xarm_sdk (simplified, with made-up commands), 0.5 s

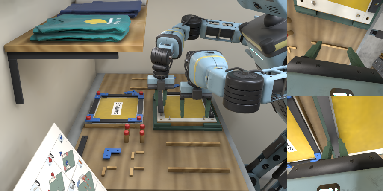R 540 -40 82, 0 0 -100, -100 0 0, 21. L 418 150 121, 0 0 -100, -100 0 0, 80. Base. Camera 576 1239 655, 3 -92 -39, -100 -3 -1
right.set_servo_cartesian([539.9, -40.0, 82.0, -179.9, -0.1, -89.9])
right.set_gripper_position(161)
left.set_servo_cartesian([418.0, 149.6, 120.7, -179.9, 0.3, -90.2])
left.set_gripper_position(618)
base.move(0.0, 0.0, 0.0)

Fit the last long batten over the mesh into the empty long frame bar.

right.set_servo_cartesian([539.2, -40.3, 68.8, -179.9, -0.1, -89.8])
right.set_gripper_position(0)
left.set_servo_cartesian([418.2, 149.7, 120.9, -179.9, 0.3, -90.2])
base.move(0.1, -0.1, 0.0)
